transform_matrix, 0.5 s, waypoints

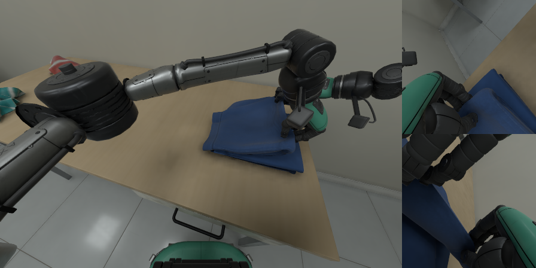R 588 -287 912, 53 13 -84, 29 90 32, 3, tips 14 42 122, 16 61 126, 3 58 126, -12 52 121, -28 54 110. L 433 -235 913, 29 8 -95, 30 94 17, 0, tips 16 -45 122, 22 -62 126, 3 -59 126, -13 -54 122, -28 -54 109. Base. Head 0 35. Camera 190 0 1195, 66 0 -75, 0 -100 0
right matrix: -0.797 0.291 0.529 0.588 0.413 0.902 0.127 -0.287 -0.440 0.320 -0.839 0.912; gripper: 0.003; thumb: 0.014 0.042 0.122; index: 0.016 0.061 0.126; middle: 0.003 0.058 0.126; ring: -0.012 0.052 0.121; little: -0.028 0.054 0.110
left matrix: -0.908 0.300 0.294 0.433 0.336 0.939 0.079 -0.235 -0.252 0.170 -0.953 0.913; gripper: 0.000; thumb: 0.016 -0.045 0.122; index: 0.022 -0.062 0.126; middle: 0.003 -0.059 0.126; ring: -0.013 -0.054 0.122; little: -0.028 -0.054 0.109
base: 0.000 0.000 0.000
head: 0.000 0.612

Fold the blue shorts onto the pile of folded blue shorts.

right matrix: -0.785 0.284 0.551 0.580 0.445 0.876 0.183 -0.320 -0.431 0.389 -0.814 0.889; gripper: 0.000; thumb: 0.019 0.071 0.107; index: 0.020 0.039 0.117; middle: 0.004 0.047 0.120; ring: -0.012 0.053 0.122; little: -0.027 0.054 0.110
left matrix: -0.910 0.302 0.285 0.423 0.328 0.943 0.049 -0.268 -0.254 0.138 -0.957 0.890; thumb: 0.020 -0.071 0.107; index: 0.020 -0.039 0.117; middle: 0.005 -0.048 0.121; ring: -0.013 -0.053 0.122
